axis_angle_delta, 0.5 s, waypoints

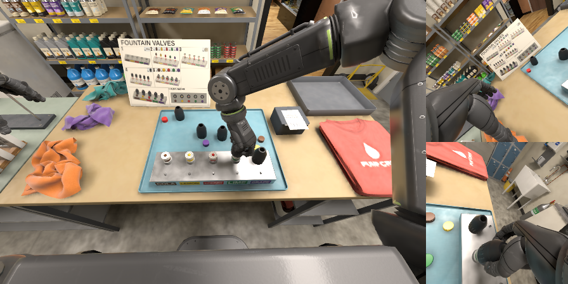R 403 -91 137, 13 12 -98, -71 -68 -18, 38, tips 12 14 104, 20 65 105, 5 65 105, -9 36 47, -18 35 43. L 382 402 307, 0 0 -100, -100 0 0, 81, tips 13 10 103, 18 -89 104, 3 -89 105, -11 -90 102, -24 -88 86. Base. Head -1 53. Camera 127 0 528, 60 -2 -80, -2 -100 0

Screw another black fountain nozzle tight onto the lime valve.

right position: 0.1 0.1 -3.2; rotation: -0.01 1.00 0.00 1.6; gripper: 2.3; thumb: 0.1 0.9 -0.1; index: -0.1 -0.4 0.0; middle: 0.0 -0.6 -0.1; ring: 0.0 0.0 0.0; little: 0.0 0.0 0.0
left position: 0.0 0.0 0.0
base: 0.0 0.0 0.0
